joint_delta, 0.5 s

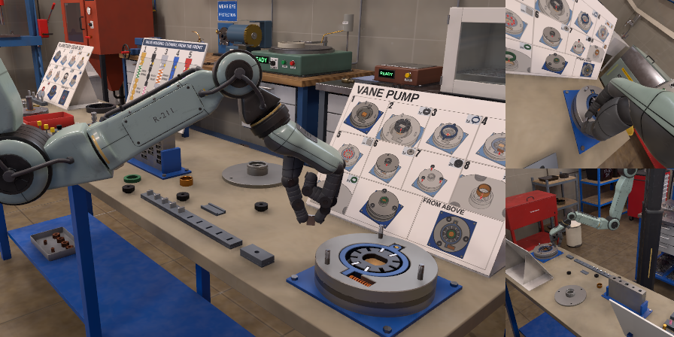R joints -22 11 106 -11 -81 17, 605 190 103, -1 0 -100, 100 6 -1, 1, tips 20 42 149, 21 70 150, 8 55 76, -13 51 67. Torso joints 693. Base. Camera 622 -575 430, -14 94 -31, 99 15 0

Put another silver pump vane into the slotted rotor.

R539559374448553581499t501509497i501491497m500499500r500499500 B500500500
